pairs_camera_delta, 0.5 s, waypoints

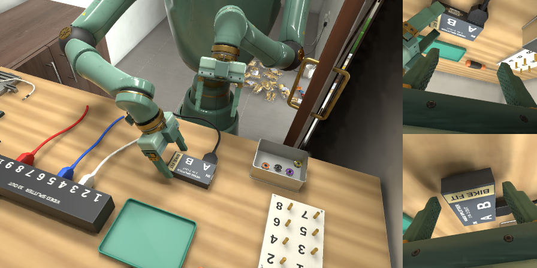R -68 69 708, 37 73 58, 35 -69 64, 85. L 36 -63 680, -17 98 13, 98 18 -8, 80. Camera 607, 6 -67 -74

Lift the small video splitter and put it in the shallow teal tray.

R: position x=-1 y=+11 z=+11 rotation rx=-0.2 ry=+0.1 rz=+0.1 grip=+1 | L: position x=+0 y=+0 z=+0
